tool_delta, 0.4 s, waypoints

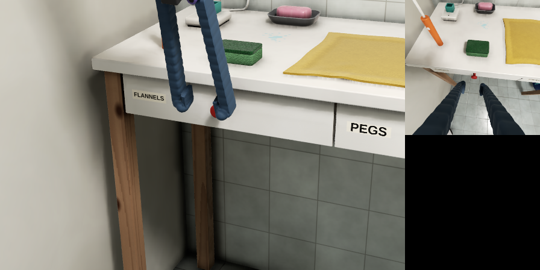R -14 501 1242, 11 94 33, 90 4 -43, 61. Camera 1314, -1 42 91, 100 3 0

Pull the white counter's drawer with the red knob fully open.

R515502521500500500500
